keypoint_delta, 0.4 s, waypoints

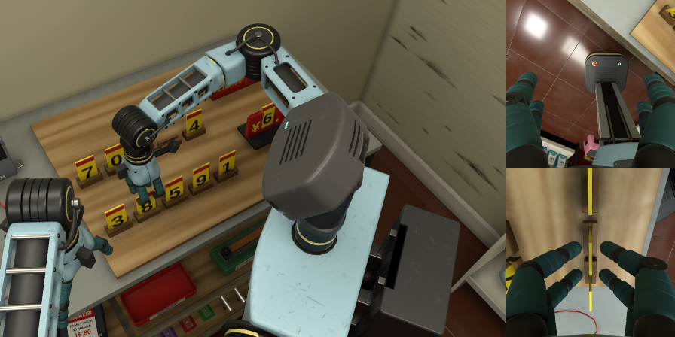R -158 1000 658, 0 100 0, 57 0 -82, 19, tips 19 -17 130, 19 18 131, -19 18 131, -19 -18 131. L -210 782 343, 0 100 0, 35 0 94, 112, tips 19 66 131, 19 -66 131, -19 -66 131, -19 66 131. Base. Camera 1115, 7 80 59, 100 -9 0

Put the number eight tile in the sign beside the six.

R500511501497501503502501496t500500500i500500500m500501500r500500500 L500500500 B500500500
